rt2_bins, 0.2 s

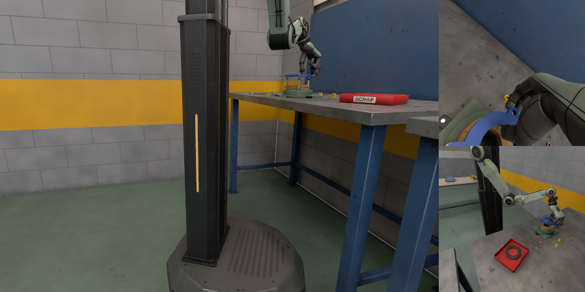R 277 610 984, -7 -6 -100, 83 54 -9, 35, tips 19 29 148, 32 81 149, 8 86 149, -13 52 67. Base. Camera 151 -890 942, -24 94 -26, 97 25 1

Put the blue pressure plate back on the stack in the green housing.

0 128 129 125 129 128 126 210 128 128 128 128 128 128 128 128 128 128 128 128 128 128 128
